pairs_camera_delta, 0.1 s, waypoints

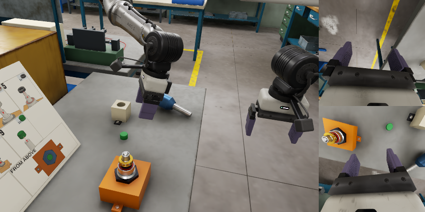R -41 1 650, -29 83 47, -18 -53 83, 70. L 277 63 581, -5 84 53, -97 -16 17, 94. Camera 1319, 4 -85 -53

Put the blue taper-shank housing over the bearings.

R: position x=+3 y=-13 z=+36 rotation rx=-0.5 ry=+2.8 rz=+5.9 grip=+12 | L: position x=+0 y=+1 z=+1 rotation rx=-0.1 ry=+0.0 rz=+0.0
